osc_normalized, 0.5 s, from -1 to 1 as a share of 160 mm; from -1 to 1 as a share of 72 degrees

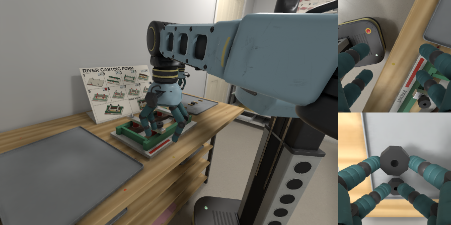R 377 -695 70, 0 0 -100, 58 81 0, 27, tips 19 -22 131, 19 22 131, -19 11 128, -19 -12 129. L 394 236 172, 0 0 -100, 98 -22 0, 56, tips 19 36 131, 19 -36 131, -19 -36 131, -19 36 131. Base. Camera 351 587 376, 8 -92 -39, -99 -10 4

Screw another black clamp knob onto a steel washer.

[-0.003, 0.014, 0.006, 0.000, 0.000, 0.000, 0.79, 0.000, -0.005, 0.001, 0.000, 0.006, 0.001, 0.000, 0.004, 0.001, 0.000, -0.010, 0.001, 0.000, 0.000, 0.000, 0.000, 0.000, 0.000, -0.01, 0.000, 0.000, 0.000, 0.000, 0.000, 0.000, 0.000, 0.000, 0.000, 0.000, 0.000, 0.000, 0.000, 0.000, 0.000]
